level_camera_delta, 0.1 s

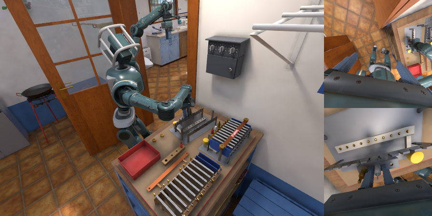R 119 697 900, 0 100 0, -83 0 -56, 24. L 29 235 1233, 0 100 0, 14 0 -99, 110. Base. Camera 1683, -5 57 82, 100 9 0

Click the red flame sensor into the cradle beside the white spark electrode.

R500500500500500500506 L500500500 B500500500
